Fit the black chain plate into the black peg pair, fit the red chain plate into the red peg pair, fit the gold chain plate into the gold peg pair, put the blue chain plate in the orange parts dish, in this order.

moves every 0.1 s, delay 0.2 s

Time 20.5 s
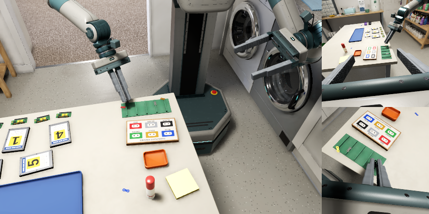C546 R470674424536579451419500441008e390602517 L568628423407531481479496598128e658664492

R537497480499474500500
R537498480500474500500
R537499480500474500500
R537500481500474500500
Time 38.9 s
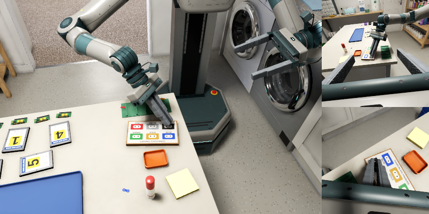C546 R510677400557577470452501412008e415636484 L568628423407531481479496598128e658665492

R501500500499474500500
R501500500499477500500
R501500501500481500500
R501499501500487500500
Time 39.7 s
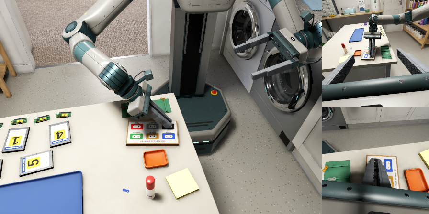C546 R510678399564576495493500400008e423636475 L568628423407531481479496598128e658665492

hold
R500500501500501501500
R500501501
R499502501
R500502501500501500500
R500503501
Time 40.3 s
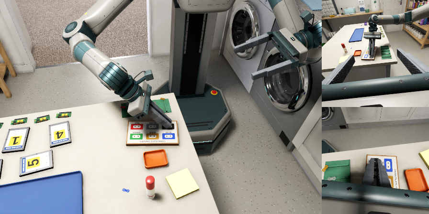C546 R510678399564577495492500400008e423636475 L568628423407531481479496598128e658665492

hold
hold
hold
R500500501500500500509
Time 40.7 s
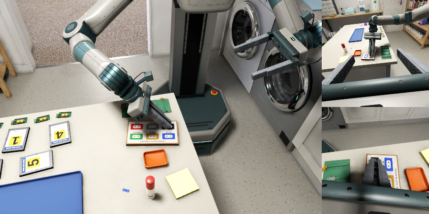C546 R509679399564577495492500400008e423636475 L568628423407531481479496598128e658665492

hold
R501499501
hold
hold
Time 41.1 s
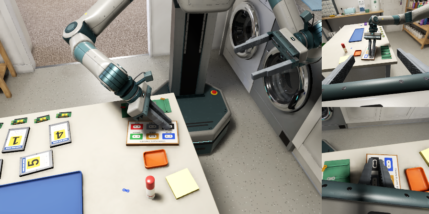C546 R509679399564577495492500400017e423636475 L568628423407531481479496598128e658665492

hold
R501495501
R499490502
R492484506499500497500
R481481512499500495500
R467483521499500492500
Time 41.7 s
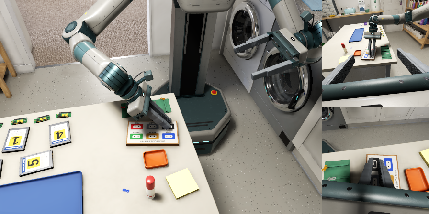C546 R509678399564577495492500400017e423636475 L568628423407531481479496598128e658665492

R456487528499500490500
R447491534499500488500
R441495537499500488500
R438498539499500488500
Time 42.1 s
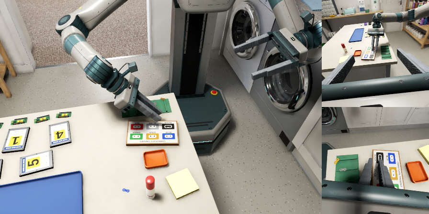C546 R501674404569572494492500400017e415633483 L568628423407531481479496598128e658665492

R438501538499500488500
R444505535499500488500
R453508529499500488500
R466512522499500490500
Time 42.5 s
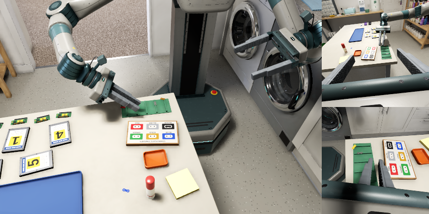C546 R479673417579561493491500400017e402628501 L568628423407531481479496598128e658665492

R477515515499500492500
R488512509500500495500
R495507505
hold
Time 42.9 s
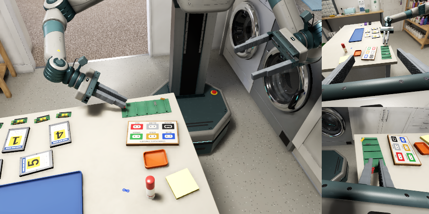C546 R469677423585552492491500400017e397625511 L568628423407531481479496598128e658665492

hold
hold
R500502502500503500496
R500504502500507500500
R500506502
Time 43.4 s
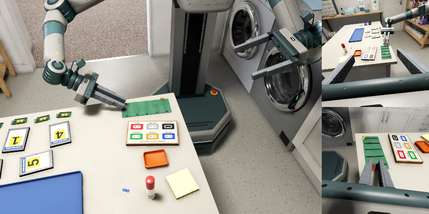C546 R467679424586550492491500400017e397626512 L568628423407531481479496598128e658665492

R500506502
R501505501
hold
hold
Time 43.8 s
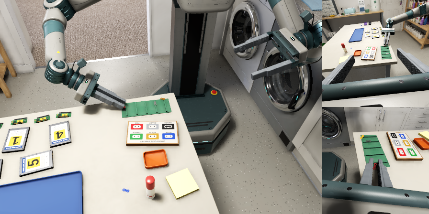C546 R467680424586550487485500401013e396625514 L568628423407531481479496598128e658665492

hold
hold
hold
hold
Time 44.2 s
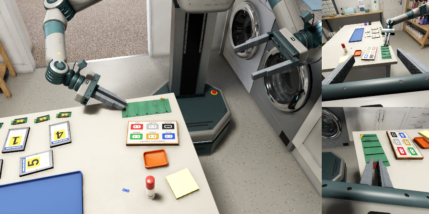C546 R467681424586550487485500401013e396626515 L568628423407531481479496598128e658665492

R500500501500501500497
R500499501
R500499501500500500497
hold
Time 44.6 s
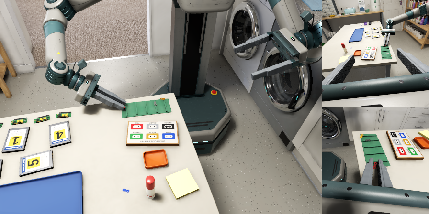C546 R467681424586550487485500401010e396626515 L568628423407531481479496598128e658665492

R501499501
hold
hold
R501493501
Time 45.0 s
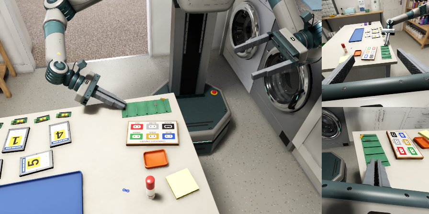C546 R467681424586550487485500401006e396626515 L568628423407531481479496598128e658665492

R502487500
R505481494500499503500
R510480486500497506500
R517482475500495508500
R523486465500493510500
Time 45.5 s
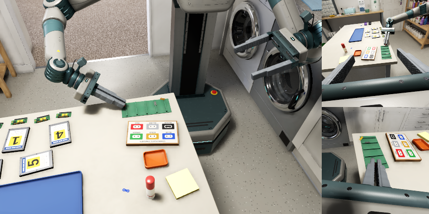C546 R468678423585551487485500401006e396624514 L568628423407531481479496598128e658665492

R528490457500493511500
R530494453501493512500
R529498456501493512500
R525502462501493512500
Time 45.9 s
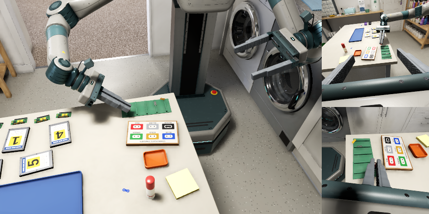C546 R475674412580560494493499400006e401629502 L568628423407531481479496598128e658665492

R519507473500493511500
R513511482500495510500
R507510491
hold
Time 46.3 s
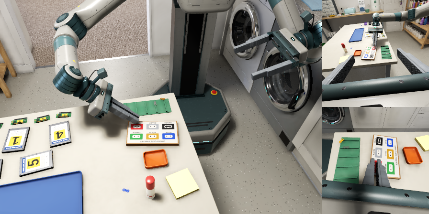C546 R482675400573569501501500400006e413632485 L568628423407531481479496598128e658664492

hold
hold
hold
R501500500
R501501500
